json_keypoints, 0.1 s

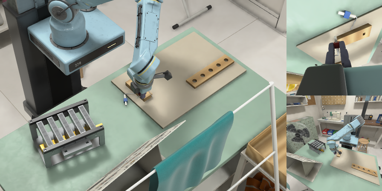R 571 -31 71, -15 10 -98, -98 14 16, 13. Camera 1408 -803 1369, -48 45 -75, 66 75 3
{"arm": {"points": [588.7, -43.7, 188.8, 587.1, -33.6, 68.1, 555.3, -28.9, 73.3]}}

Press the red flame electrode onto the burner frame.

{"arm": {"points": [591.5, -48.1, 186.4, 578.0, -25.1, 69.0, 558.8, -30.0, 71.9]}}
